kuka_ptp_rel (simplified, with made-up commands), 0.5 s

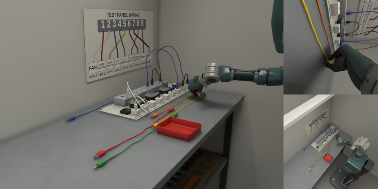R joints -5 35 -8 102 -18 -64 11, 471 -427 14, -2 -71 -71, 100 -2 0, 1, tips 15 35 125, 15 59 127, 6 44 74, -10 40 66, -21 39 60. Torso joints 780. Base. Camera 13 854 399, 51 -81 -28, -85 -53 1

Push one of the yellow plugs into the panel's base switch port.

PTP_REL {A1 0.09, A2 0.47, A3 0.41, A4 1.49, A5 0.91, A6 -1.32, A7 -0.85}
GRIP(0.0)
SET_thumb({thumb_x 0.8, thumb_y 5.8, thumb_z -3.2})
SET_index({index_x 0.9, index_y -5.5, index_z -3.3})
SET_middle({middle_x 0.4, middle_y 0.6, middle_z -4.4})
SET_ring({ring_x 0.1, ring_y 0.0, ring_z -4.8})
SET_little({little_x 1.3, little_y 0.0, little_z -3.9})
